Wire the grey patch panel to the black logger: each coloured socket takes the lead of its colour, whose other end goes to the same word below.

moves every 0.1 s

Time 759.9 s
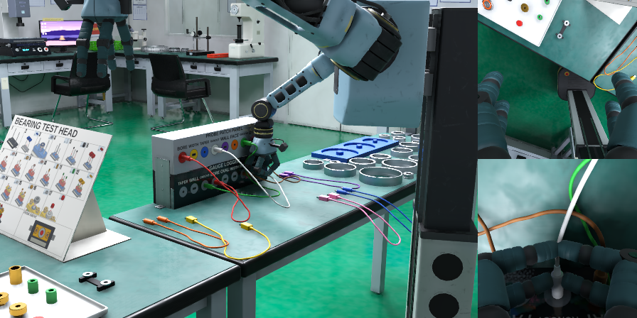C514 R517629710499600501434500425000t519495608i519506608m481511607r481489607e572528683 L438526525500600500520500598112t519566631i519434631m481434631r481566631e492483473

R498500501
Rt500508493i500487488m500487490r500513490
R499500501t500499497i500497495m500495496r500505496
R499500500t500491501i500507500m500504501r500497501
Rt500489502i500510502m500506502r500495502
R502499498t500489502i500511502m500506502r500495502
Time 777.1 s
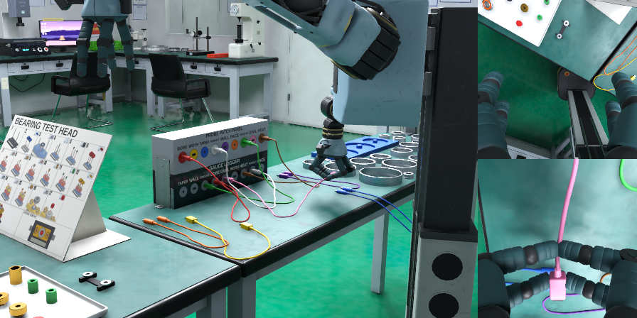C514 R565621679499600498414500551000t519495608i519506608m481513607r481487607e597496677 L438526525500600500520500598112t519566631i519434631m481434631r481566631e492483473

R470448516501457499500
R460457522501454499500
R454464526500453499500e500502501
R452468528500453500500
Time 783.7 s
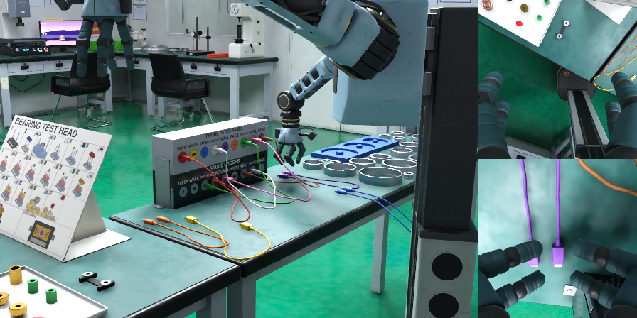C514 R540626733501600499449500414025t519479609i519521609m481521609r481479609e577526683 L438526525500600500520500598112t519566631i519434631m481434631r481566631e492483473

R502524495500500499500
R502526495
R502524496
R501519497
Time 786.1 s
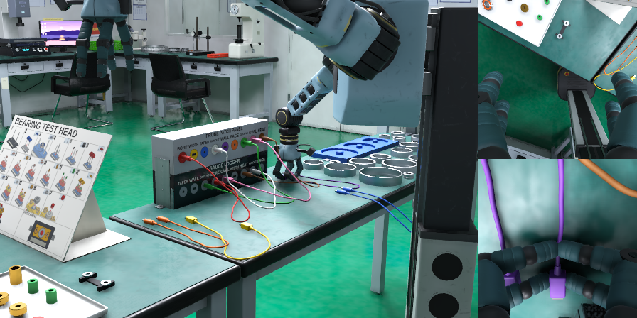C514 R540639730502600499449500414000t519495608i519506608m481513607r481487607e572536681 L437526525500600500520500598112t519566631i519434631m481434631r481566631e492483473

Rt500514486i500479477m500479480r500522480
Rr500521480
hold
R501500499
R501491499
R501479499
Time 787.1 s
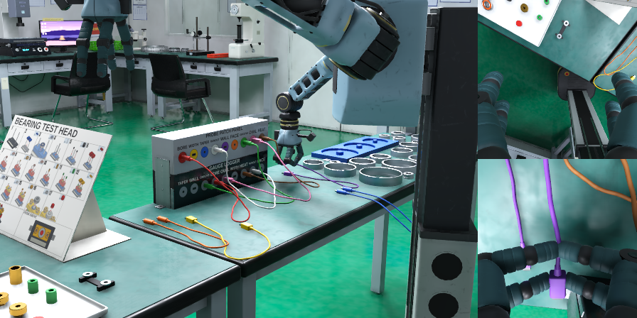C514 R539624730502600500448501415000t519496607i519506607m481513607r481487607e579523683 L438526525500600500520500598112t519566631i519434631m481434631r481566631e492483473

R500430496500503501500
R499431492500503501500
R494442477500504501500e522464494
R488457460500504501500
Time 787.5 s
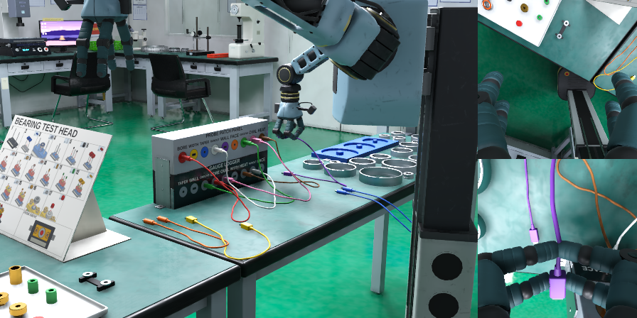C514 R539602728501600501445501417000t519496607i519506607m481513607r481487607e587507682 L437526526500600500520500598112t519566631i519434631m481434631r481566631e492483473

R484474445500504501500
R481486437500504501500
R476493435499504501500
R471497436499504501500
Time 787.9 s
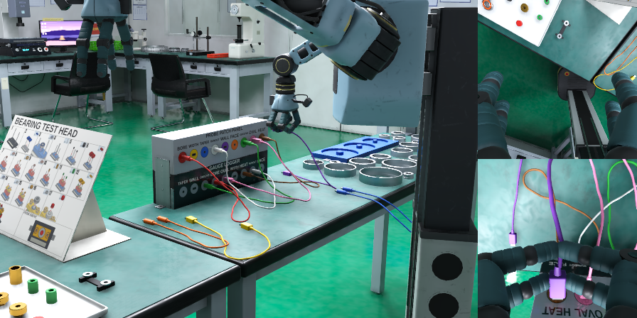C514 R532595709500600502441502419000t519496607i519506607m481513607r481487607e591500680 L438526525500600500520500598112t519566631i519434631m481434631r481566631e492483473

R464499441499504501500
R458499446500504501500
R451500451
R447501456500503501500
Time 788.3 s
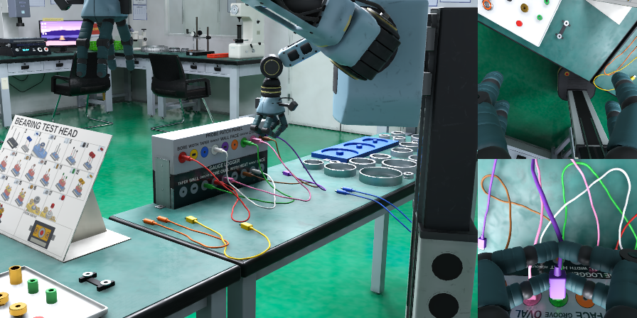C514 R519595691500600502438501422000t519496607i519506607m481513607r481487607e587505682 L438526525500600500520500598112t519566631i519434631m481434631r481566631e492483473

R447508463500503501500
R450515472
R462523484
R474526495
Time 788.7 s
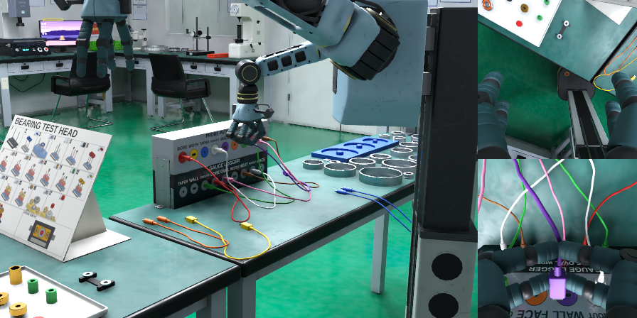C514 R502599681500600502436501424000t519496607i519506607m481513607r481487607e576522683 L437526525500600500520500598112t519566631i519434631m481434631r481566631e492483473

R487520501
hold
hold
R501500499
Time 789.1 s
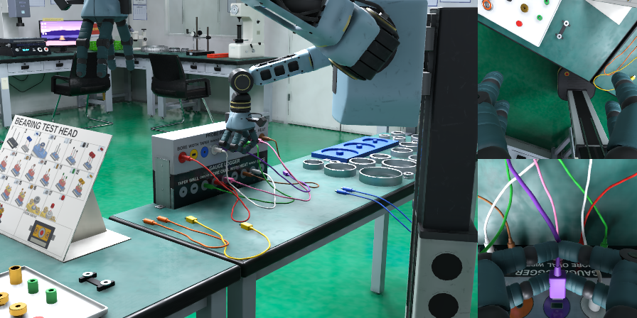C514 R499605682499600502436501424000t519496607i519506607m481513607r481487607e573527683 L438526525500600500520500598112t519566631i519434631m481434631r481566631e493483473

hold
hold
R500499500500501500500
R499498502500501499500
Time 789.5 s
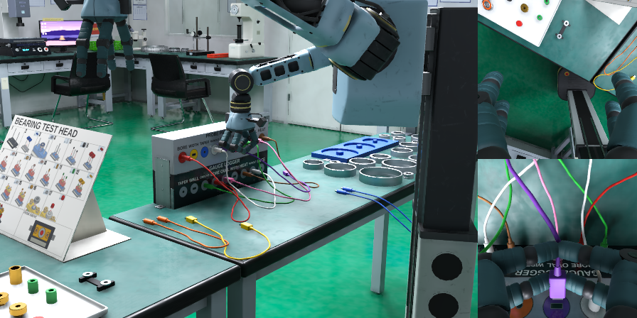C514 R499605682499600502435501424000t519496607i519506607m481513607r481487607e573527683 L437526525500600500520500598112t519566631i519434631m481434631r481566631e492483473

R497497503
R496497504500501499500
R495498504
R496499504
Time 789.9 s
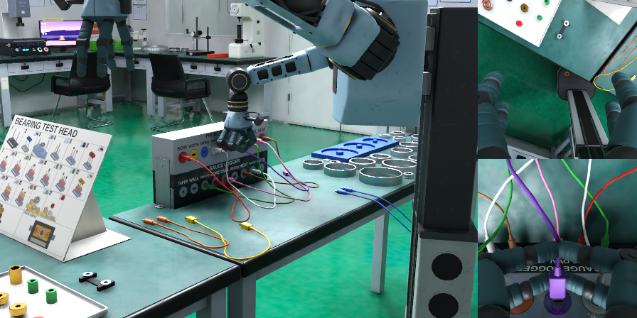C514 R497604683501600501434501424000t519496607i519506607m481513607r481487607e571528683 L437526525500600500520500598112t519566631i519434631m481434631r481566631e492483473

R496499504
R496499503
R495499504
R494499505
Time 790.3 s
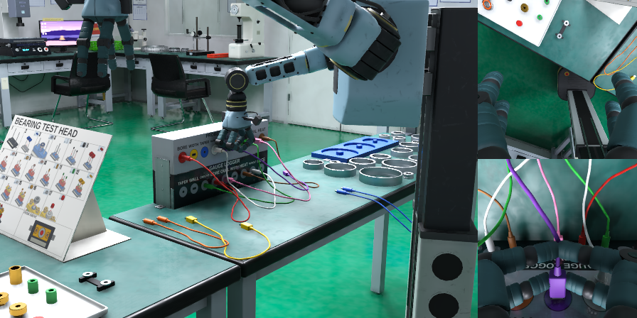C514 R496604684501600501434501424000t519496607i519506607m481513607r481487607e570529682 L438525525500600500520500598112t519566631i519434631m481434631r481566631e492483473

R493499506
R492500507
R492500508
R491500509
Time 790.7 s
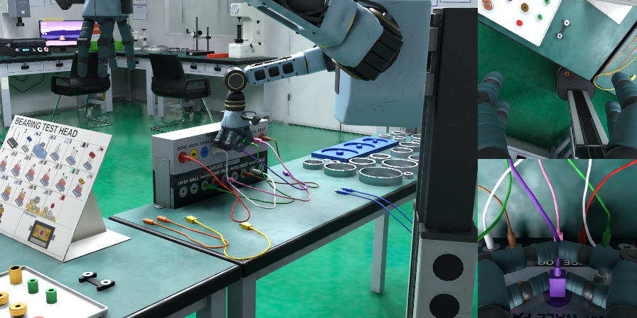C514 R495604685500600502435502424000t519496607i519506607m481513607r481487607e569530682 L438525525500600500520500598112t519566631i519434631m481434631r481566631e492483473

R491500508
hold
R500500501
hold
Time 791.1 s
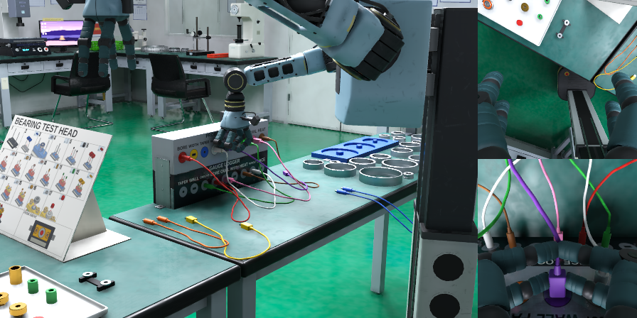C514 R495604685500600502435502424000t519496607i519506607m481513607r481487607e568531682 L438525525500600500520500598112t519566631i519434631m481434631r481566631e492483473

hold
hold
hold
Rt500513488
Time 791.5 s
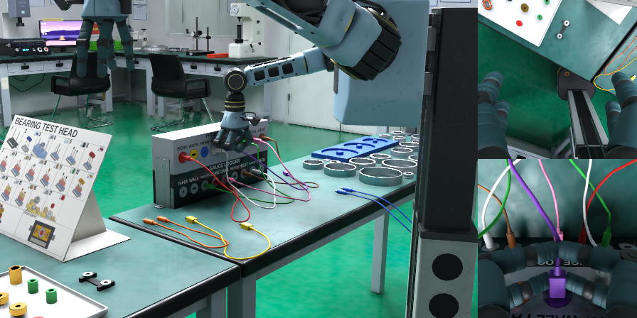C514 R495604685500600502435502424000t519496607i519506607m481513607r481487607e569530682 L438526525500600500520500598112t519566631i519434631m481434631r481566631e492483473

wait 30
Ri500480479
hold
hold
hold
hold
hold
hold
hold
hold
hold
hold
hold
hold
hold
hold
hold
hold
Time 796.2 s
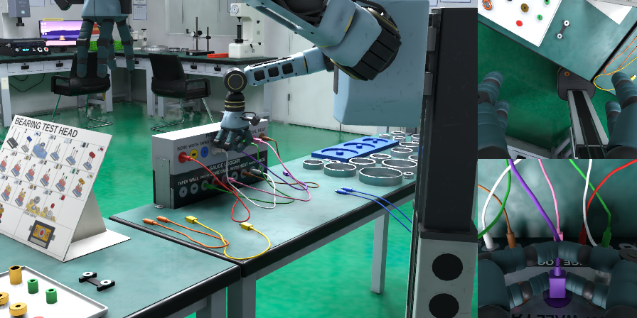C514 R495604685500600502435502424000t519496607i519505607m481513607r481487607e569530682 L438526525500600500520500598112t519566631i519434631m481434631r481566631e492483473

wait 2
R499498501
R500498501t500510490i500484483m500482484r500518484
Rt500499497i500496494m500491494r500509494
R500499500t500489502i500509501m500502501r500498501
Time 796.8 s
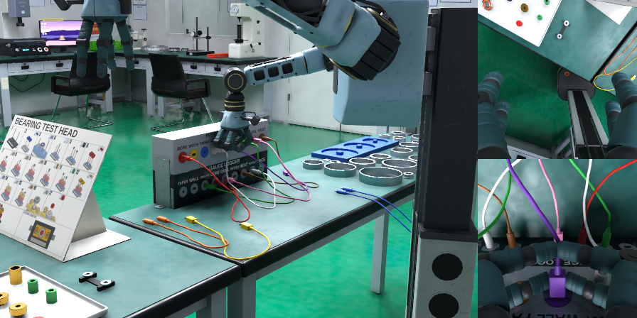C514 R495604685500600502435502424000t519494606i519506607m481514607r481487607e569530682 L437526525500600500520500598112t519566631i519434631m481434631r481566631e492483473

Rt500486502i500513502m500505502r500495502
R502497500t500487503i500515503m500506502r500494502
R506486500t500494501i500508502
R514474500t500497501i500505501m500504501r500496501
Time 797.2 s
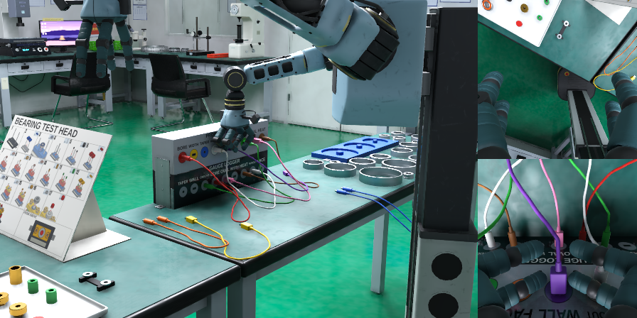C514 R495602686500600502434502425022t519481609i519519609m481519609r481481609e569529682 L437526526500600500520500598112t519566631i519434631m481434631r481566631e492483473

R531470505500503500500t500499500i500502500m500502500r500498500
R548475511499506500500
R560485517499509499500
R565493520499511499500
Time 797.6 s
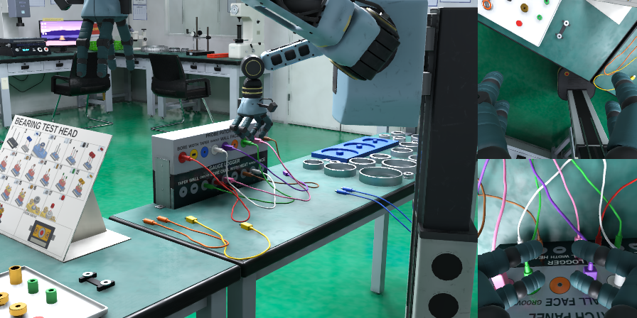C514 R510595689500600501430501429025t519480609i519521609m481521609r481479609e580515683 L438526525500600500520500598112t519566631i519434631m481434631r481566631e492483473

R565497523499512499500
R563498527499513500500
R556499536499514500500
R547499545500514500500
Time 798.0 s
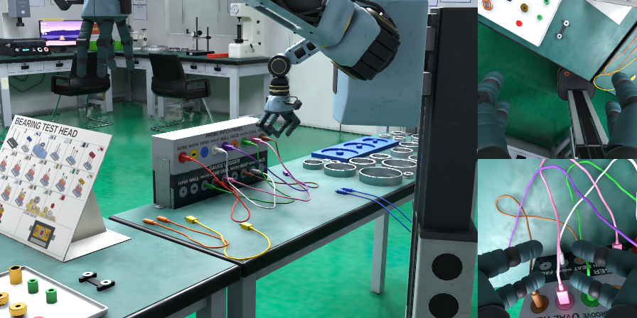C514 R530595699500600500420500440025t519480609i519521609m481521609r481479609e590498679 L438526525500600500520500598112t519566631i519434631m481434631r481566631e492483473

R534502555500514499500
R523506561500514499500
R515516562500514499500
R511527560500514500500
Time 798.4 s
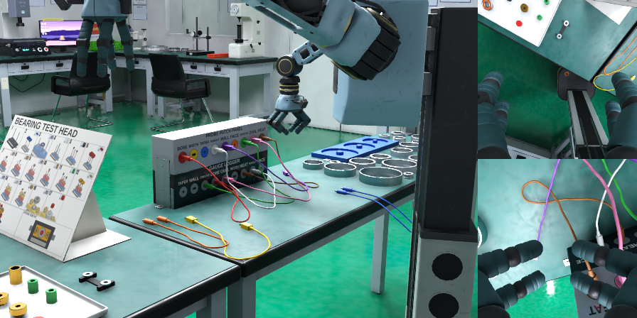C514 R538598719501600499411500454025t519480609i519521609m481521609r481479609e590500680 L437526525500600500520500598112t519566631i519434631m481434631r481566631e492483473

R509538554500514500500
R508545547501513500500
R507550537501511500500
R506552528501509500500
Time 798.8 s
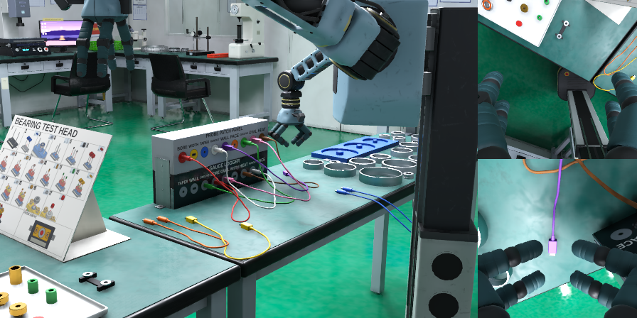C514 R540612735500600498406500467025t519480609i519521609m481521609r481479609e582516683 L438526526500600500520500598112t519566631i519434631m481434631r481566631e492483473

R504549516501507499500
R502541507501505499500
R501527501
hold
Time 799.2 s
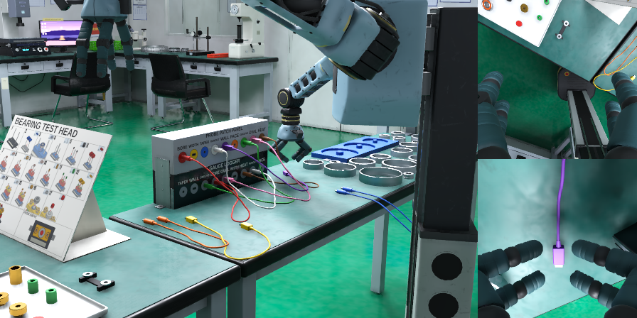C514 R541625738501600498404500472025t519480609i519521609m481521609r481479609e574530682 L437526526500600500520500598112t519566631i519434631m481434631r481566631e492483473

R501504498501501500500
hold
hold
hold
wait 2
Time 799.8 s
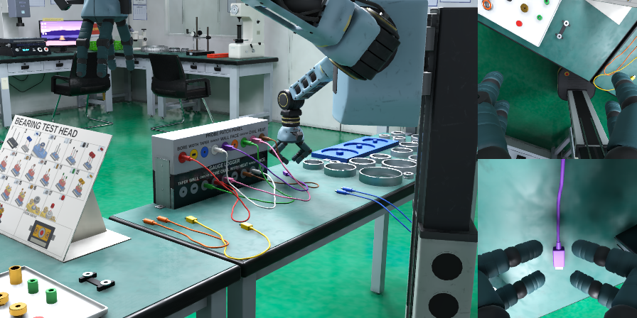C514 R541626738501600499404501473025t519480609i519521609m481521609r481479609e574530682 L437526525500600500520500598112t519566631i519434631m481434631r481566631e492483473

R500499498
hold
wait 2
R501512499500499500500
R500524499499498500500
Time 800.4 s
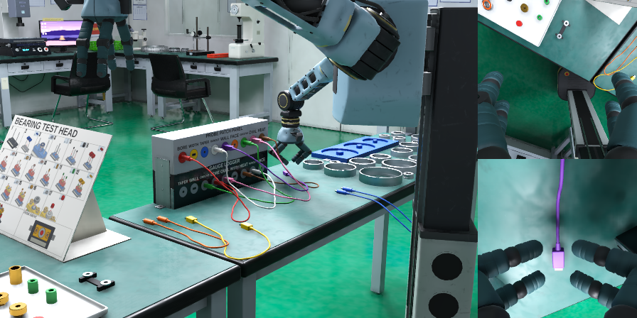C514 R541627738501600499404500472025t519480609i519521609m481521609r481479609e574531682 L438526525500600500520500598112t519566631i519434631m481434631r481566631e492483473

R500532499
R499531500t500505500i500495500m500495500r500505500
R500524500
R501517498t500505500i500495500m500495500r500505500e464527481
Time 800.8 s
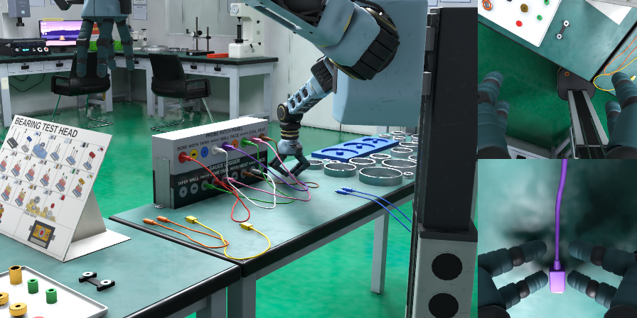C514 R541637738501600497404500471017t519484609i519517609m481517609r481483609e564543677 L437526526500600500520500598112t519566631i519434631m481434631r481566631e492483473

R501509497t500505500i500495500m500495500r500505500e475516487
Rt500505500i500495500m500495500r500505500e486508492
Rt500505500i500495500m500501500r500499500
Rt500505500i500495500
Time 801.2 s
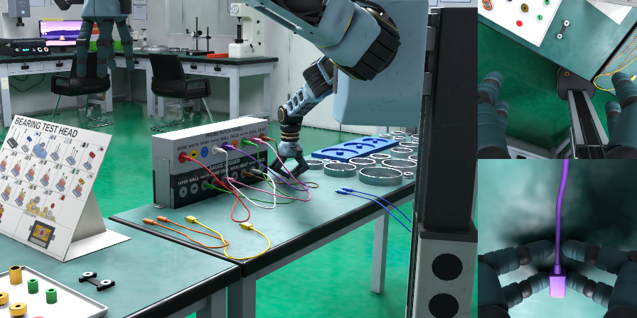C514 R541638738501600498404500471006t519490609i519511609m481515608r481485608e557547674 L438526525500600500520500598112t519566631i519434631m481434631r481566631e492483473

Rt500505500i500495500
Rt500505500i500495500m500501501r500499501
Rt500505500i500496500
Rt500505500i500495500
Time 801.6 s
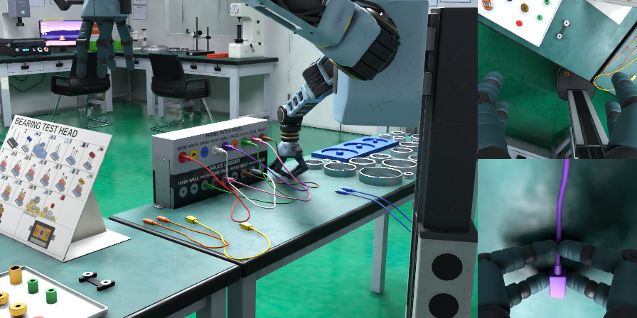C514 R541638738501600498404500471000t519494609i519508609m481516608r481484608e557547674 L437526525500600500520500598112t519566631i519434631m481434631r481566631e492483473

Rt500503498i500495497m500496498r500505498
Rt500509492i500485488m500485490r500515490
Rt500514486i500479478m500478481r500522481
Rt500515485i500478476m500478479r500522479
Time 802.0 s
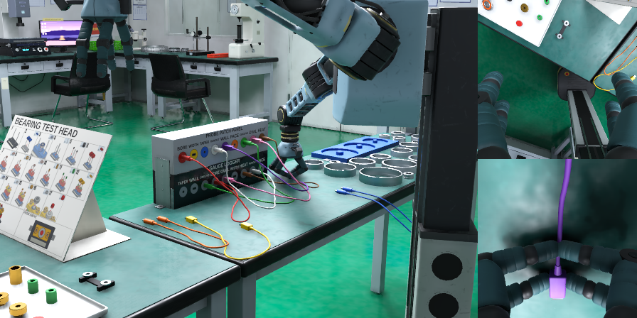C514 R541639738501600498404500471000t519496608i519506608m481513607r481487607e557547674 L437526525500600500520500598112t519566631i519434631m481434631r481566631e492483473

Ri500479477m500479480r500521480
Ri500480479
R501496499m500479481e516491508
R501486499e533477518
R502476499500499500500e541466522
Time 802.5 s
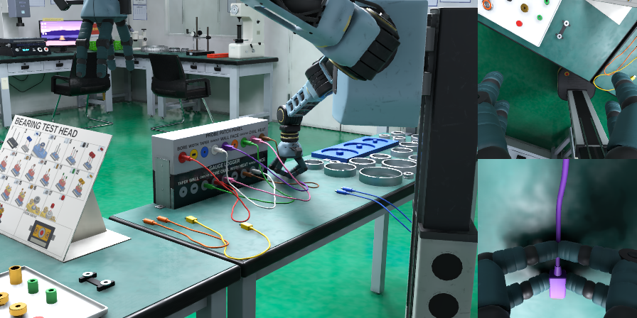C514 R540638738501600498404501471000t519496607i519506607m481513607r481487607e561545676 L437526525500600500520500598112t519566631i519434631m481434631r481566631e492483473

R502461498500488501500e541455521
R502447496500474501500
R501436496500461501500
R501431496500454500500
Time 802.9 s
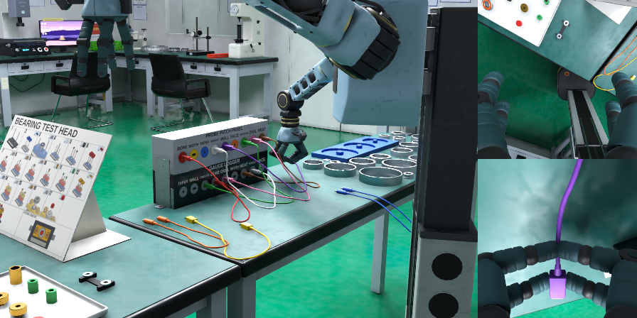C514 R541624738501600499413501450000t519496607i519506607m481513607r481487607e575529682 L438526525500600500520500598112t519566631i519434631m481434631r481566631e492483473

R499430493499451500500
R497431488499450500500
R491442473499451500500
R484457455500454500500
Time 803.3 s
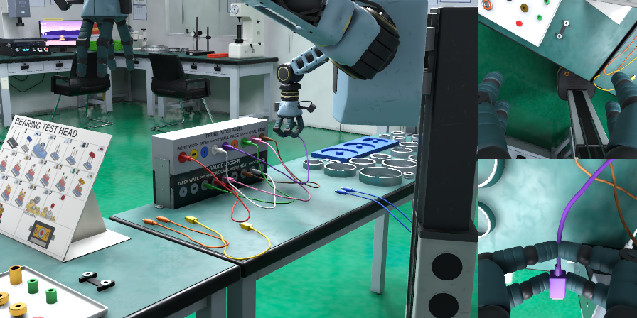C514 R539602735502600500452501412000t519496607i519506607m481513607r481487607e584512683 L437526526500600500520500598112t519566631i519434631m481434631r481566631e492483473

R479473440500458500500
R475484433499462501500
R474492431499467501500
R474496430499471501500
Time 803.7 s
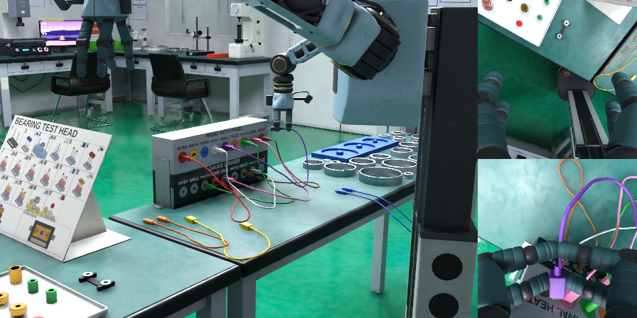C514 R532595715501600501495501400000t519496607i519506607m481513607r481487607e589502681 L437526525500600500520500598112t519566631i519434631m481434631r481566631e492483473

R474498430499478501500
R473499430499483501500
R468499432499490501500
R463499435
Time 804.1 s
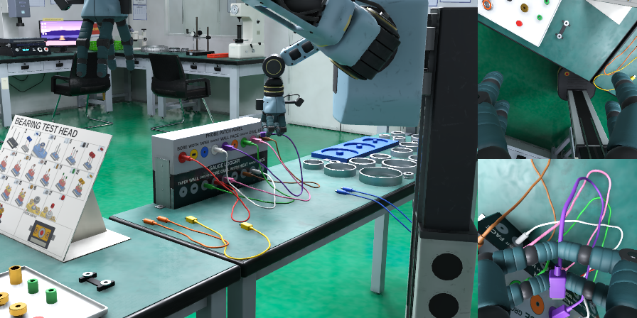C514 R522595693501600501517501401000t519496607i519506607m481513607r481487607e588502681 L438526525500600500520500598112t519566631i519434631m481434631r481566631e492483473

R457499440499502501500
R453499444499508501500
R450499447499514502500
R449499448500520502500
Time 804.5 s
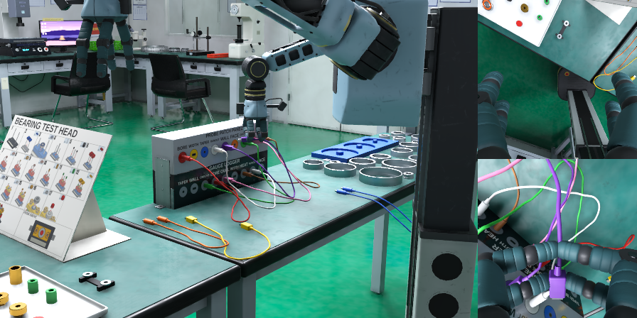C514 R507595674500600500511500401000t519496607i519506607m481513607r481487607e580516683 L437526525500600500520500598112t519566631i519434631m481434631r481566631e492483473

R449499448500525502500e452557493
R449501448500529501500e446553487
R454513454500533501500
R460529462500537501500
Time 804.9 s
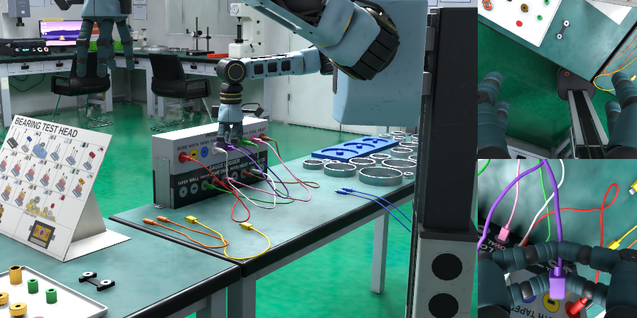C514 R490596658499600501480500402000t519496607i519506607m481513607r481487607e563534680 L437526525500600500520500598112t519566631i519434631m481434631r481566631e492483473

R472548477500539502500
R484561490500540502500
R492567500500530501500
R495566505501518501500
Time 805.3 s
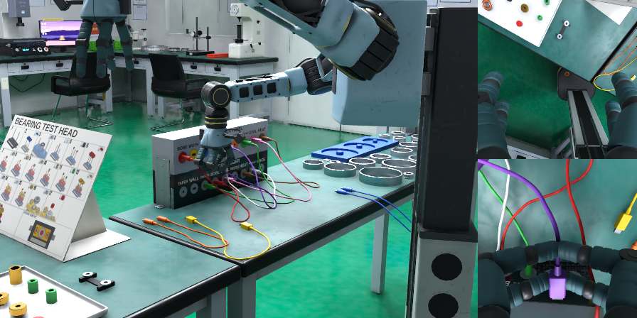C514 R482613652499600501441500419000t519496607i519506607m481513607r481487607e555546674 L437526525500600500520500598112t519566631i519434631m481434631r481566631e493483473

R492555510
R488540514
R489523513
hold
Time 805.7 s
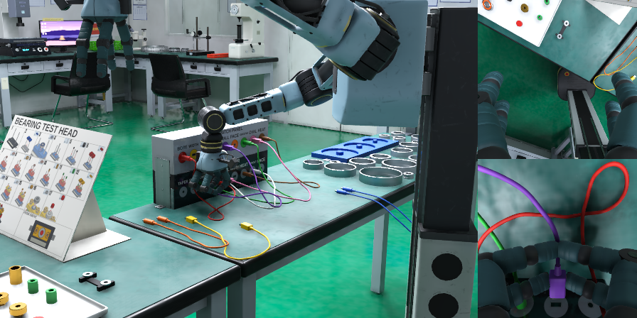C514 R478629656499600502436501423000t519496607i519506607m481513607r481487607e551552669 L437526525500600500520500598112t519566631i519434631m481434631r481566631e493483473

R498503503
hold
hold
hold
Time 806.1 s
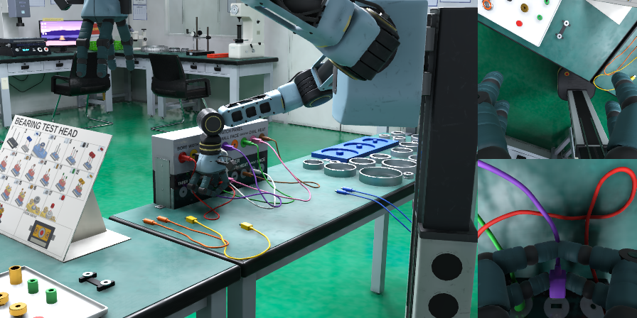C514 R477630656498600502436500423000t519496607i519506607m481513607r481487607e551552669 L437526525500600500520500598112t519566631i519434631m481434631r481566631e493483473

hold
hold
R501500501
hold
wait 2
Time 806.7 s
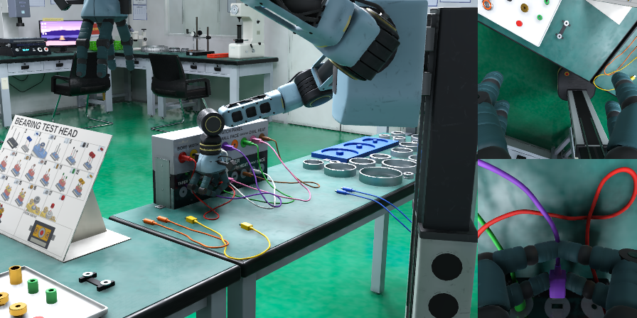C514 R477630657498600502436500423000t519496607i519506607m481513607r481487607e551552669 L437526525500600500520500598112t519566631i519434631m481434631r481566631e493483473

hold
R499499501499500499500
R497498502498500499500
R495498504497500498500
R495498504
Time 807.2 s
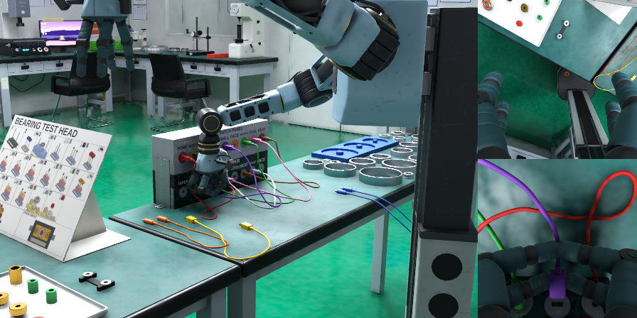C514 R477629657499600500436500423000t519496607i519506607m481513607r481487607e550552668 L437526525500600500520500598112t519566631i519434631m481434631r481566631e493483473

R495499504
R496499504
R496499505
R496499505
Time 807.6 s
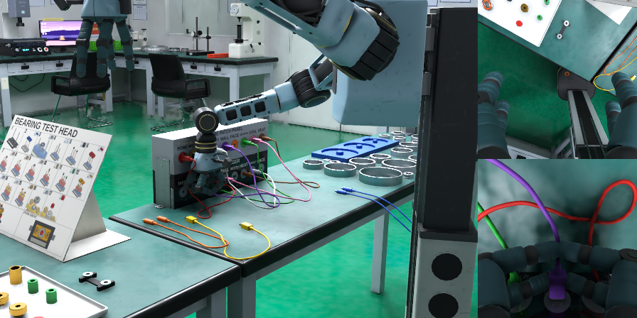C514 R475629659500600499436500423000t519496607i519506607m481513607r481487607e548552667 L437526525500600500520500598112t519566631i519434631m481434631r481566631e493483473

R495500505
R494500505
R494500506
R493500506
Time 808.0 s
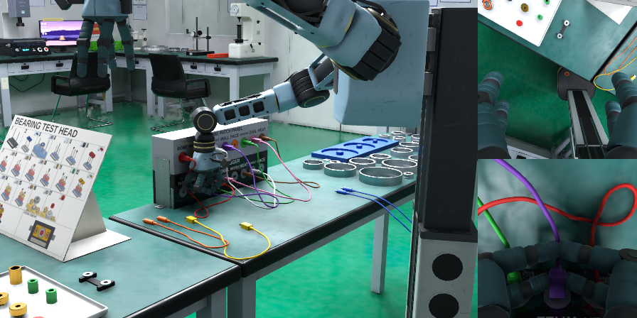C514 R474629660500600499436500423000t519496607i519506607m481513607r481487607e547552667 L438526525500600500520500598112t519566631i519434631m481434631r481566631e492483473

R493500507
R493500507
R492500508
hold
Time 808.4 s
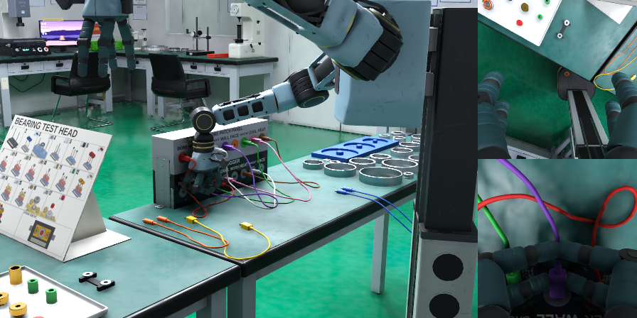C514 R473629660500600499436500423000t519496607i519506607m481513607r481487607e546552666 L438525524500600500520500598112t519566631i519434631m481434631r481566631e492483473

R499501501
hold
hold
R499500502
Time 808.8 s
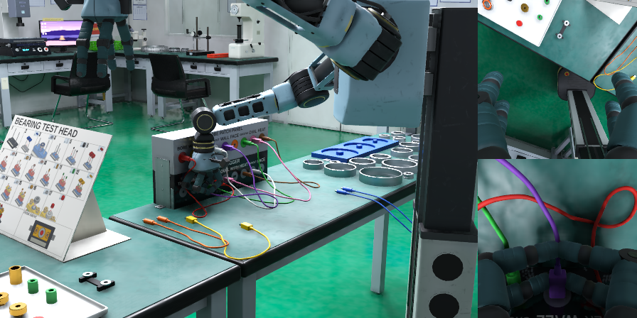C514 R473629660500600500436500423000t519496607i519506607m481513607r481487607e546552666 L438526525500600500520500598112t519566631i519434631m481434631r481566631e492483473

hold
hold
R499499502t500513487r500521481
Rt500506492i500487487m500485488r500515488
